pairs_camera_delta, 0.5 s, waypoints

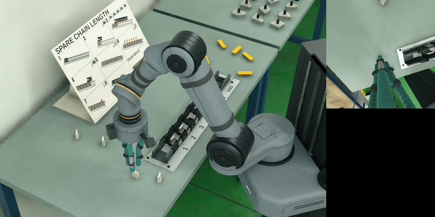R -93 172 1627, 1 75 66, 11 -66 74, 20. Base. Camera 1272, 0 -74 -67

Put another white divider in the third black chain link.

position x=+1 y=+19 z=+17 rotation rx=+0.1 ry=-0.7 rz=+0.2 | base forward=+0 left=+0 turn_left=+0.0
